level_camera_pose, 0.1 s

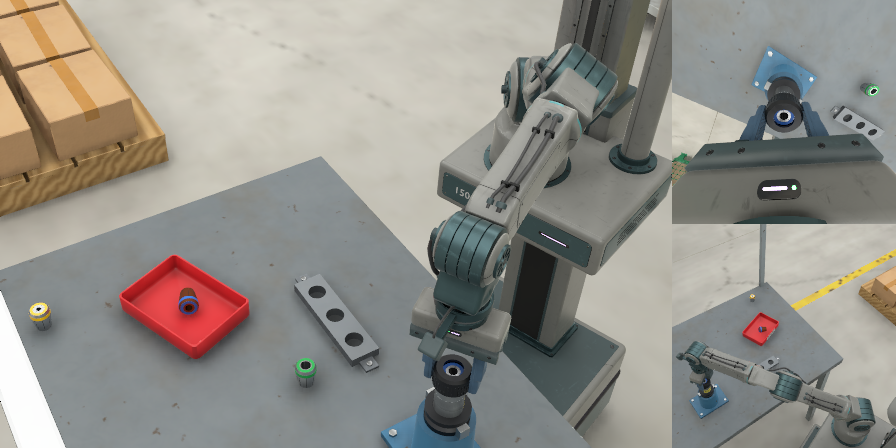R 150 904 711, 0 100 0, -91 0 42, 49. Base. Camera 1096, 0 67 74, 100 0 0
R537726428500600500409500542049 B500500500

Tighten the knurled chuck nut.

R537726428500600500409500542061
